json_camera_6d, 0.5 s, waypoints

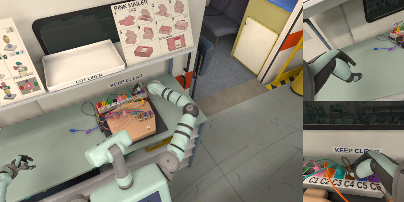R -123 -67 1391, -69 55 47, -18 -76 63, 0, tips 13 31 104, 13 50 106, 6 37 53. L -563 294 937, 35 38 86, 62 59 -52, 16, tips 13 -19 104, 13 -59 105, 5 -36 62. Base. Camera 1096, -2 -65 -76
{"right": {"position": [-0.123, -0.067, 1.391], "rotation": [-0.704, -0.352, -0.617, -0.176, -0.755, 0.631], "gripper": 0.000, "thumb": [0.013, 0.031, 0.104], "index": [0.013, 0.050, 0.106], "middle": [0.006, 0.037, 0.053]}, "left": {"position": [-0.563, 0.294, 0.937], "rotation": [0.706, -0.708, 0.028, 0.617, 0.594, -0.516], "gripper": 0.016, "thumb": [0.013, -0.019, 0.104], "index": [0.013, -0.059, 0.105], "middle": [0.005, -0.036, 0.062]}, "base": [0.000, 0.000, 0.000]}

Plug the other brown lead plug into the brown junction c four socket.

{"right": {"position": [-0.123, -0.061, 1.396], "rotation": [-0.706, -0.352, -0.615, -0.176, -0.753, 0.634], "gripper": 0.000, "thumb": [0.019, 0.070, 0.079], "index": [0.022, 0.011, 0.079], "middle": [0.006, 0.037, 0.053]}, "left": {"position": [-0.563, 0.294, 0.937], "rotation": [0.706, -0.708, 0.029, 0.617, 0.594, -0.516], "gripper": 0.016, "thumb": [0.013, -0.019, 0.104], "index": [0.012, -0.059, 0.105], "middle": [0.005, -0.037, 0.062]}, "base": [0.000, 0.000, 0.000]}
